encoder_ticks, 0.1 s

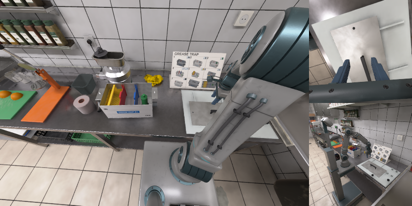R joints 17 10 -14 122 6 45 -112, 411 -193 195, 6 0 -100, 97 -22 6, 47. Torso joints 528. Base. Head 3 54. Camera -4 154 706, 58 3 -81, 5 -100 0
2244,2164,1892,3435,2114,2565,771,47,528,0,0,2048,2081,2666

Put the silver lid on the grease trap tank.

2318,2220,1889,3405,2140,2535,609,47,528,0,0,2048,2081,2666
